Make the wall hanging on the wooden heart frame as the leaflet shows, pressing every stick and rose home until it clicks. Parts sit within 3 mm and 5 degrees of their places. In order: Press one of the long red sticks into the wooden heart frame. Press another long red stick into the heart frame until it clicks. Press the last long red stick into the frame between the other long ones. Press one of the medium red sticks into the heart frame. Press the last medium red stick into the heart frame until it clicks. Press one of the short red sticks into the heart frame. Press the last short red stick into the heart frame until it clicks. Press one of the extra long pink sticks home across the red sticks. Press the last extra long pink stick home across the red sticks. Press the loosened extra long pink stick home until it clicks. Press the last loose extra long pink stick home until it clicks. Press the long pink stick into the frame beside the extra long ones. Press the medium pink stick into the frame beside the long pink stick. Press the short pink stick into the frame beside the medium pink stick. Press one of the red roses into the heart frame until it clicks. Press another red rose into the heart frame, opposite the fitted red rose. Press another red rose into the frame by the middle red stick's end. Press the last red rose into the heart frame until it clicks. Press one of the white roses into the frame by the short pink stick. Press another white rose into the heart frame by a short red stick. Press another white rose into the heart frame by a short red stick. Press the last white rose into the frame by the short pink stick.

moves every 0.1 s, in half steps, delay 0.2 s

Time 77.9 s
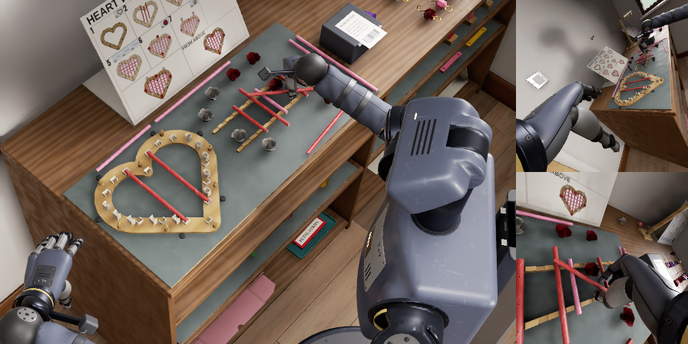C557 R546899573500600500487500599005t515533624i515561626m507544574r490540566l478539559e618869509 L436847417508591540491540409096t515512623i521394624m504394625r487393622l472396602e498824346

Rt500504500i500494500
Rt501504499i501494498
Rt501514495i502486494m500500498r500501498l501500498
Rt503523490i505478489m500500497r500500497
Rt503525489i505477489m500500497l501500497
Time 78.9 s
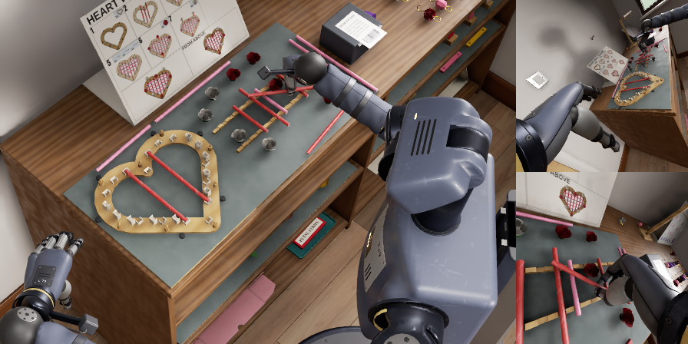C557 R545898573500600500487500599000t514538624i516555625m507544569r490540561l479540555e617869509 L436847417508591540491540409096t515512623i521394624m504394625r487393622l472396602e498824346

R480482475500480500500i505476489m500500497r500501497l500501498e509490509
R471488465500470500500
R466494458500466500500
R462498456500462500500m500501497r500501498l500501498
R461500453500460500500
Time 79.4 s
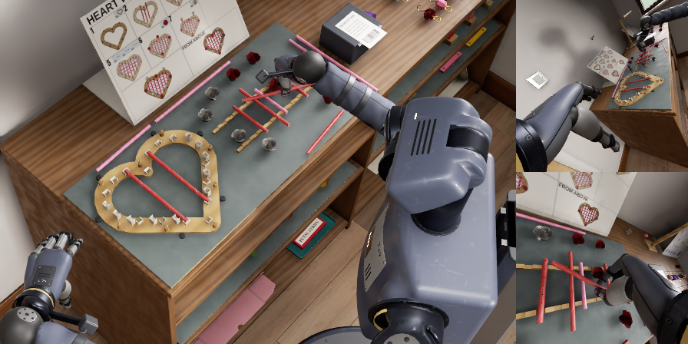C557 R540893568500600500471500596000t514538624i516555625m507544565r490541558l479541553e618867511 L436847417508591540491540409096t515512623i521394624m504394625r487393622l472396602e498824346

R461500453500460500500
R461498455500462502500t504524489r499502499
R461498455498462502500
R461500455498462500500
R461500453500460500500
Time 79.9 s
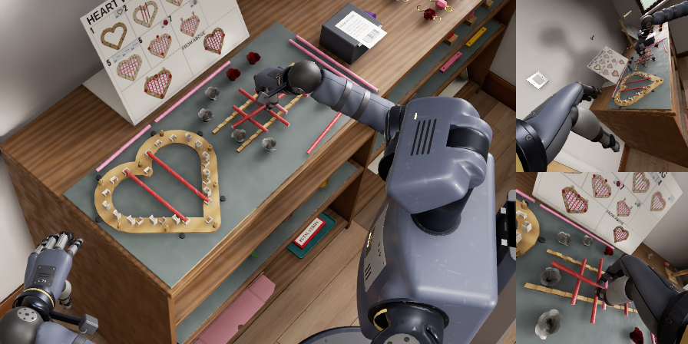C557 R529893555500600500439500579000t514538624i516556625m507545563r490542556l478541551e619865513 L436847417508591540491540409096t515512623i521394624m504394625r487393622l472396602e498824346

R461498453500460502500
R461498453500462502500
R461500455500462500500
R461500455500462500500
R461500455498462502500
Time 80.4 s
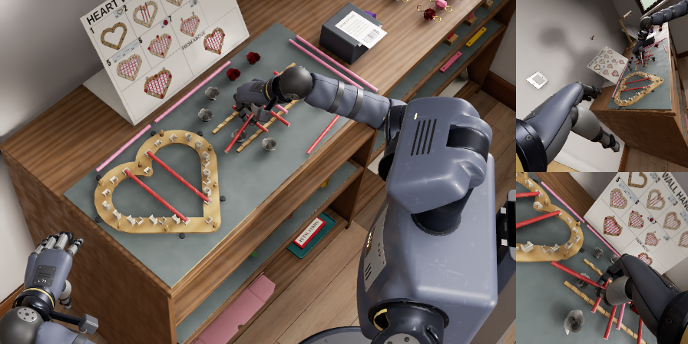C557 R518893542501600500413500549000t515538624i516556626m507545563r490543556l478541551e616862519 L436847417508591540491540409096t515512623i521394624m504394625r487393622l472396602e498824346

R461500453498460502500
R461500453500460500500
R461498455500462500500
R461500455500462500500
R461500455498462502500
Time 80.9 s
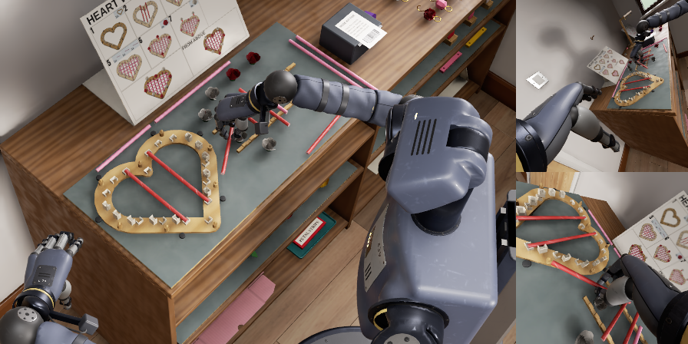C557 R507893529501600500401501515000t515538624i516556626m507545563r490543556l478541551e609859526 L436847417508591540491540409096t515512623i521394624m504394625r487393622l472396602e498824346

R461498453498462502500
R461498453500460502500
R461500453500460500500
R461500455500462500500
R461498455500462502500
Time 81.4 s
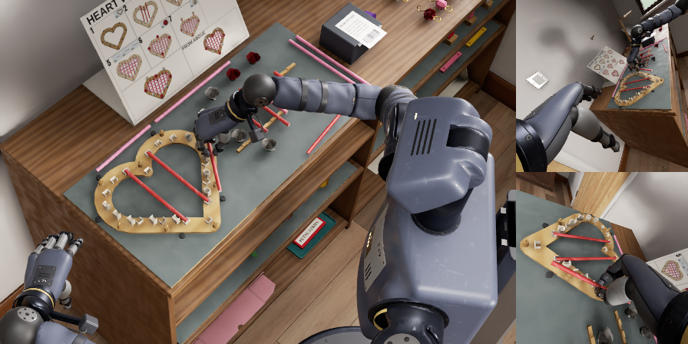C557 R496893517500600500402501479000t515538624i516556626m507545563r490543556l478541551e597857530 L436847417508591540491540409096t515512623i521394624m504394625r487393622l472396602e498824346

R461498453498462502500
R461500453498462500500
R461500455500462500500
R461500455500462500500
R461502453500466500500
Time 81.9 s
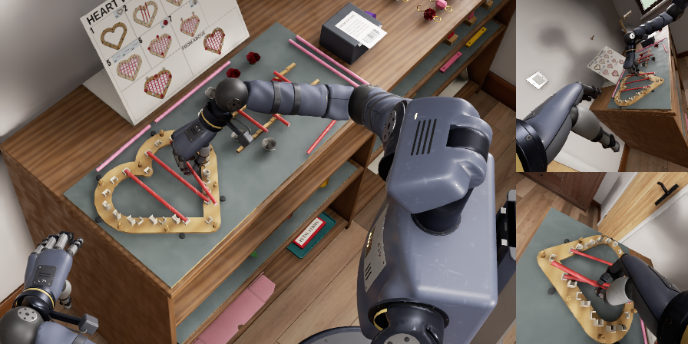C557 R486893506500600500414500449000t515538624i516556626m507545563r490543556l478541551e585857529 L436847417508591540491540409096t515512623i521394624m504394625r487393622l472396602e498824346

R461506453500476500500
R471512463498486502500
R487520482
R498518498500500500500
R502510502
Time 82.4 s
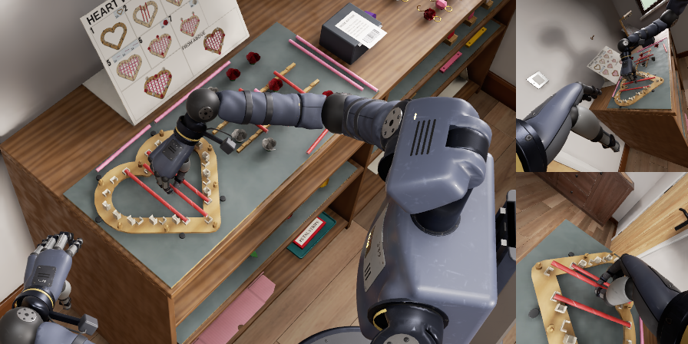C557 R477896495500600500428500431000t515538624i516556626m507545563r490543556l478541551e570859523 L436847417508591540491540409096t515512623i521394624m504394625r487393622l472396602e498824346

hold
hold
R500500498
hold
R500500500
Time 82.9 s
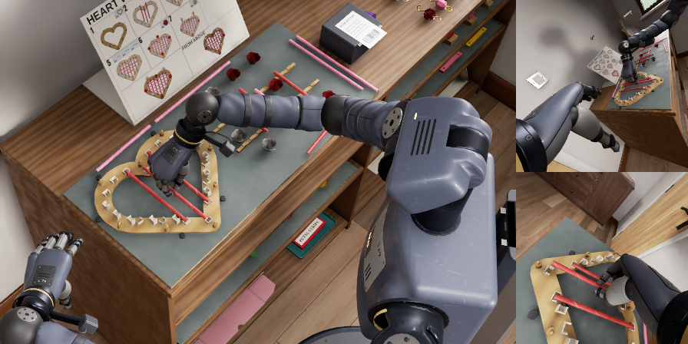C557 R477897495500600500428500431000t515538624i516556626m507545563r490543556l478541551e570859523 L436847417508591540491540409096t515512623i521394624m504394625r487393622l472396602e498824346

R502502502t505523491i505475488
R503504505
R507504507
R509504507
R505506505
R502510502
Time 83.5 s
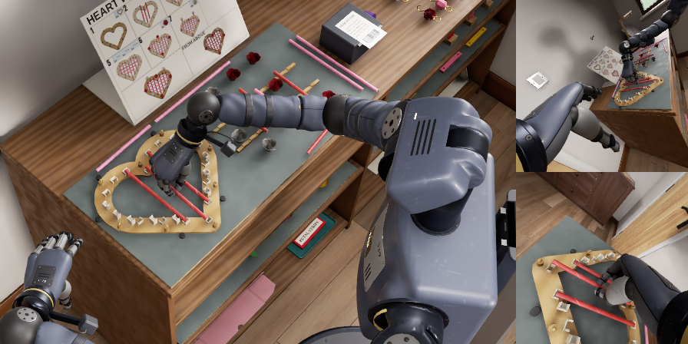C557 R478898497500600500428500431000t515538624i516555625m507545563r490543556l478541551e571859523 L436847417508591540491540409096t515512623i521394624m504394625r487393622l472396602e498824346

R500512500
R500512498
R502512500
R502510500
Rt504524489
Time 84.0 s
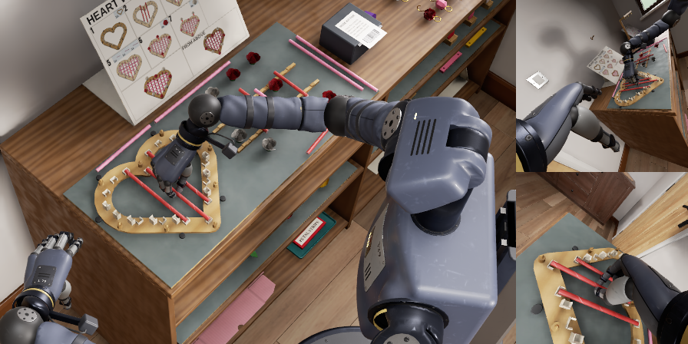C557 R479901497500600500428500431000t515538624i516555625m507545563r490543556l478541551e572860523 L436847417508591540491540409096t515512623i521394624m504394625r487393622l472396602e498824346

R500506500
R500506500500500500500
hold
hold
R500500500
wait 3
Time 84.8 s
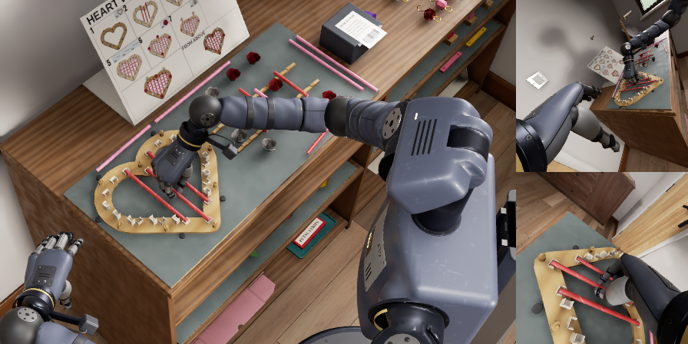C557 R479901497500600500428500431000t515538624i516555625m507545563r490543556l478541551e572860523 L436847417508591540491540409096t515512623i521394624m504394625r487393622l472396602e498824346

R500500500
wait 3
Rt502517494i503483493
R500502500t501505498i501495498
R500504500t500499500i500501500
Rt500498500i500502500
Rt500497500i499503500
Rt500497500i499504500
Rt500497500
Rm500499503r500498502l500499502
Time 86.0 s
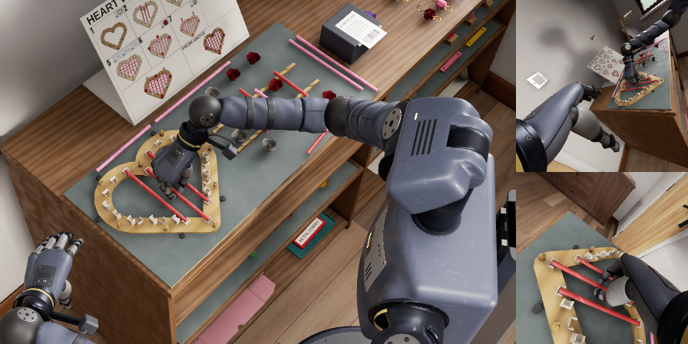C557 R479902497500600500428500431002t515534624i516558625m507545563r490543556l478541551e572860523 L436847417508591540491540409096t515512623i521394624m504394625r487393622l472396602e498824346

Rm500499504r500499504l500499503
Ri500501500m500499508r500498507l501497504
R500498500l501499505
Rr500500504
R502494498500498500500m499500502r500500502l500500503
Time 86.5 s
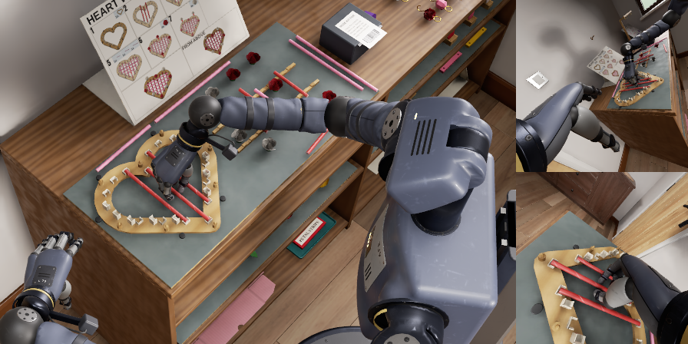C557 R479902497500600500428500431006t515532624i515561626m507544567r490541560l478540554e572860523 L436847417508591540491540409096t515512623i521394624m504394625r487393622l472396602e498824346

R505482497500492500500m499500502r500500502
R505474495500486500500m500500502r500500502l500500502
R503482496m500500502r500500502
R500494498500496500500m500500502l501500501
Rr500499501
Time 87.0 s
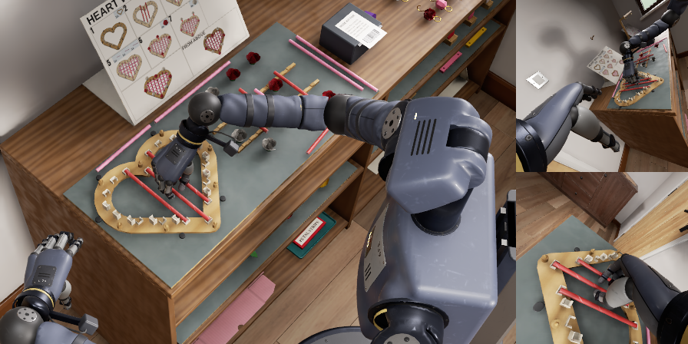C557 R479899496500600500432500427006t515532624i516562626m506544572r490541565l478539558e571859524 L436847417508591540491540409096t515512623i521394624m504394625r487393622l472396602e498824346

hold
Rt500504500i500494500
hold
Ri501494500
Rt500504500i501494499
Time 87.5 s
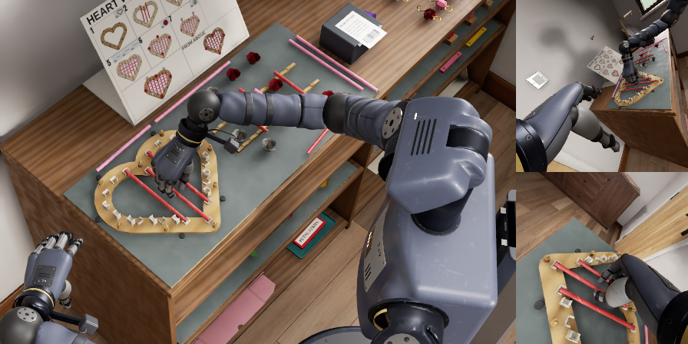C557 R479898496500600500433500426001t515534624i516558626m506544574r490540566l479539559e571858524 L436847417508591540491540409096t515512623i521394624m504394625r487393622l472396602e498824346

Ri501494499
Rt500503501
Rt500504500i500498500
R500506500t500505500
R500514500t501506498i501495499
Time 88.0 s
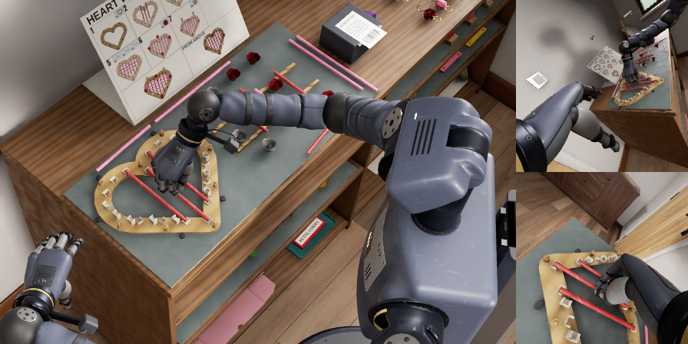C557 R479898496500600500433500426000t515538625i517552625m506544574r490540566l479539559e571858524 L436847417508591540491540409096t515512623i521394624m504394625r487393622l472396602e498824346

R502516500t502519492i503481492m500500498r500500498l500500498
R502516500t502519492i503481492m500500497r500500497
R502520500t501512496i501487495m500500497l500500497
R502522500m500500497r500500497l500501498
R502524500t502508497i501490496r500501498
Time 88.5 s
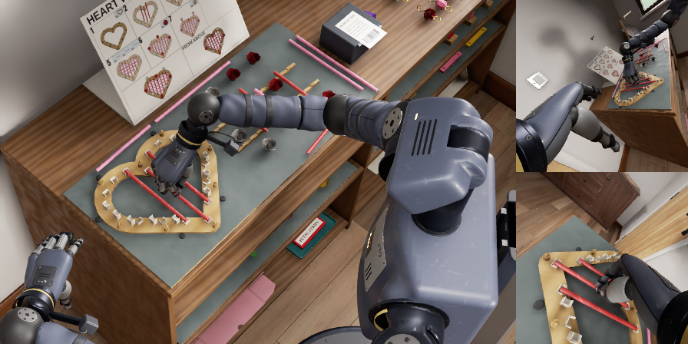C557 R479900496499600500433500426000t514543624i518550625m506544572r490540564l479539557e571859523 L436846417508591540491540409096t515512623i521394624m504394625r487393622l472396602e498824346

R502526502i502491497
Rt503506499i501496499
Rt502508498i500495498m500500501r500500501l501500501
Rt503514496i501489495
Rt503518494i502483493m501500500r500500499
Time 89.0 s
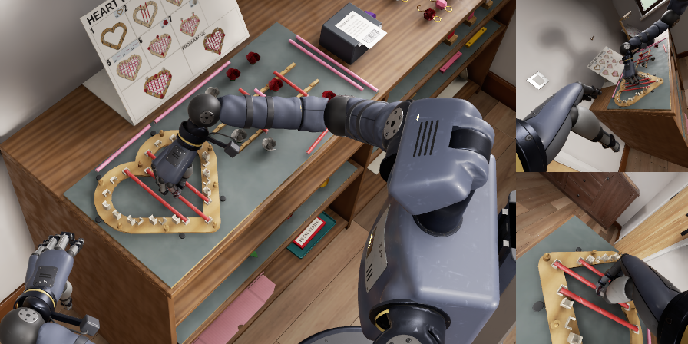C557 R479900496499600500433499426000t513542624i517551625m506544570r490541562l479540556e571859523 L437846416508591540491540409096t515512623i521394624m504394625r487393622l472396602e498824346

R500522502t504517494i503483493m500500499r500500499l500500499
R500508502t503509497i501490496m500500501r500500501l500499500
R504494501t501497500i497501499m500500503l500500502
R505478507t501489500i498511500m500500504r500500502l500499503
R512464516i498510500r500500502l500500502
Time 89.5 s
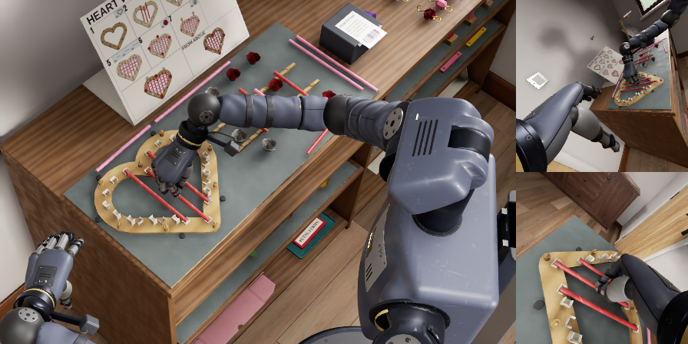C557 R479899496500600500433500426000t513542624i517552626m506544571r490541563l479539557e571859524 L436847417508591540491540409096t515512623i521394624m504394625r487393622l472396602e498824346

R532464542502500498500r500500502
R550476565503502496500i499503500l500500501
R560488580503502496500
R563498585503502496500
R563500585505504497500
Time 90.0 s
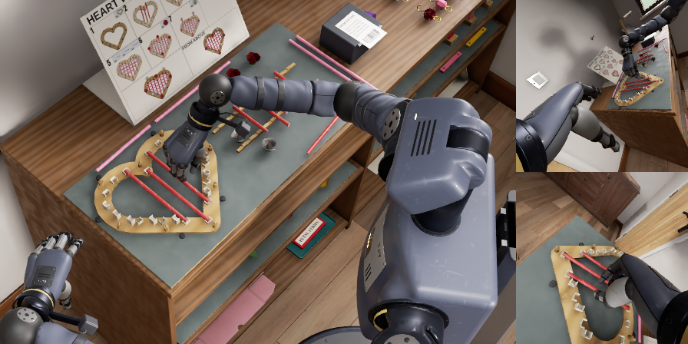C557 R489893509502600502432502427005t515532624i515561625m506544574r490541566l478539559e580853532 L436847417508591540491540409096t515512623i521394624m504394625r487393622l472396602e498824346

R563500585505504495500
R565500585
R565500585503502496500
R563500585505502495500
R563500587505504495500e544470513
